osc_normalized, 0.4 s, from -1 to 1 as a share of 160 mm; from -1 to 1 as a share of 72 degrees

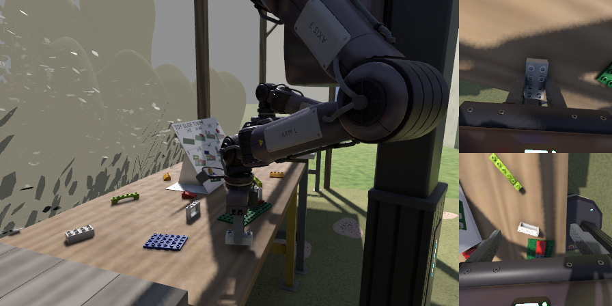R 391 -197 912, 0 0 -100, -93 -36 0, 110. L 194 185 779, 0 0 -100, 57 -82 0, 30. Base. Camera -226 666 1106, 67 -72 -19, -73 -68 -1

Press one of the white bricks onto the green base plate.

[0.002, 0.002, 0.000, 0.000, 0.000, 0.000, -1.00, -0.031, -0.494, 0.148, -0.003, -0.007, -0.249, 1.00, 0.000, 0.000, 0.000]
